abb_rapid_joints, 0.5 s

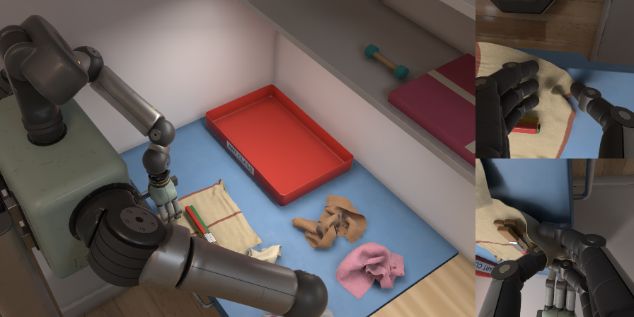R joints 59 36 -124 115 -2 -36 -46, 330 5 32, 24 53 -81, -97 14 -20, 0, tips 0 -4 142, 23 -8 143, 0 9 150, -23 -7 143. L joints 58 45 -102 111 -63 -33 58, 344 197 18, 0 -1 -100, 4 100 -1, 36, tips 0 28 145, 23 -26 146, 0 -26 146, -23 -26 146. Torso joints 871. Base. Camera -92 -763 1349, 41 55 -73, 81 -59 1
T_ROB_R: MoveAbsJ [59.0,35.7,-124.1,114.8,-1.7,-36.2,-46.0], vmax, fine, tool0;
T_ROB_R: g_MoveTo 0.0;
T_ROB_R: Set_thumb [0.0,-3.5,142.3];
T_ROB_R: Set_index [23.0,-7.9,143.1];
T_ROB_R: Set_middle [0.0,9.4,150.4];
T_ROB_R: Set_ring [-23.0,-6.7,142.9];
T_ROB_L: MoveAbsJ [57.8,45.2,-102.1,111.3,-62.8,-33.3,58.2], vmax, fine, tool0;
T_ROB_L: g_MoveTo 36.3;
T_ROB_L: Set_thumb [0.0,27.7,144.8];
T_ROB_L: Set_index [23.0,-26.3,146.4];
T_ROB_L: Set_middle [0.0,-26.3,146.3];
T_ROB_L: Set_ring [-23.0,-25.6,146.4];
Set_torso [871.2];
Set_base [0.0,0.0,0.0];

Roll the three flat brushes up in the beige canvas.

T_ROB_R: MoveAbsJ [59.1,35.7,-124.0,114.9,-1.9,-36.2,-45.9], vmax, fine, tool0;
T_ROB_R: Set_thumb [0.0,6.6,137.2];
T_ROB_R: Set_index [23.0,-8.0,143.1];
T_ROB_R: Set_middle [0.0,-8.4,142.6];
T_ROB_R: Set_ring [-23.0,-7.0,142.7];
T_ROB_L: MoveAbsJ [57.5,44.9,-102.1,111.0,-62.5,-33.3,58.0], vmax, fine, tool0;
T_ROB_L: g_MoveTo 10.9;
T_ROB_L: Set_thumb [0.0,21.0,144.8];
T_ROB_L: Set_index [23.0,-17.6,146.4];
T_ROB_L: Set_middle [0.0,-18.3,146.3];
T_ROB_L: Set_ring [-23.0,-16.2,146.4];
